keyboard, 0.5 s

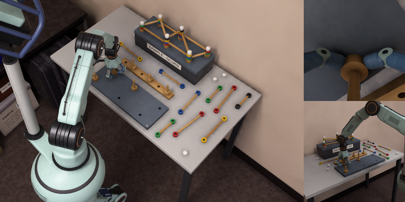R -224 1555 1219, -1 100 -2, 46 2 89, 28, tips 0 -22 132, 19 11 131, -19 11 131. Base. Camera 1576, 0 83 55, 100 1 0

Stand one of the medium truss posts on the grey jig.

> r13 z19 thumb 0 -19 7 index 22 12 9 middle -22 12 9
